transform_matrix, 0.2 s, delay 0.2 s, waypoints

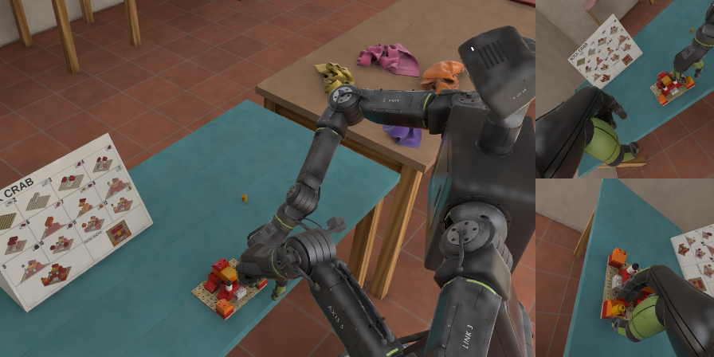R 462 33 70, 2 2 -100, 72 69 3, 31, tips 15 24 125, 23 70 126, 6 70 125, -10 40 61, -21 40 57. L 400 289 337, 0 -1 -100, -88 47 0, 25, tips 14 -19 124, 15 -75 125, 6 -43 74, -10 -40 66, -21 -39 60. Base. Camera 257 917 1164, 17 -74 -65, -97 -26 4
right matrix: -0.690 0.723 0.021 0.462 0.723 0.690 0.017 0.033 -0.002 0.027 -1.000 0.070; gripper: 0.031; thumb: 0.015 0.024 0.125; index: 0.023 0.070 0.126; middle: 0.006 0.070 0.125; ring: -0.010 0.040 0.061; little: -0.021 0.040 0.057
left matrix: -0.468 -0.884 0.000 0.400 -0.884 0.468 -0.008 0.289 0.007 -0.004 -1.000 0.337; gripper: 0.025; thumb: 0.014 -0.019 0.124; index: 0.015 -0.075 0.125; middle: 0.006 -0.043 0.074; ring: -0.010 -0.040 0.066; little: -0.021 -0.039 0.060
base: 0.000 0.000 0.000

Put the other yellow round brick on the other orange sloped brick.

right matrix: -0.582 0.813 0.023 0.481 0.813 0.582 0.012 -0.007 -0.004 0.025 -1.000 0.100; gripper: 0.033; thumb: 0.015 0.023 0.125; index: 0.023 0.071 0.126; middle: 0.006 0.071 0.126; ring: -0.010 0.040 0.065; little: -0.021 0.039 0.059
left matrix: -0.461 -0.887 -0.006 0.400 -0.887 0.461 -0.015 0.289 0.016 -0.002 -1.000 0.337; thumb: 0.015 -0.019 0.124; index: 0.015 -0.074 0.125; middle: 0.006 -0.044 0.074; little: -0.021 -0.039 0.059
